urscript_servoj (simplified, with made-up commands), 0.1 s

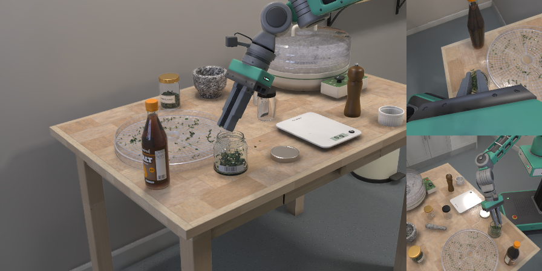R joints -34 62 4 56 -47 42 -45, 475 512 121, -24 49 -84, 90 43 -1, 15. Torso joints 469. Camera -655 699 623, 90 -11 -42, -13 -99 -3
servoj([-0.5869, 1.0846, 0.0762, 0.9716, -0.8128, 0.7362, -0.7791])
rq_move(221)
set_torso([0.469])

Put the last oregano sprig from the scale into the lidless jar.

servoj([-0.5836, 1.1154, 0.0892, 0.9584, -0.7925, 0.7136, -0.8121])
rq_move(222)
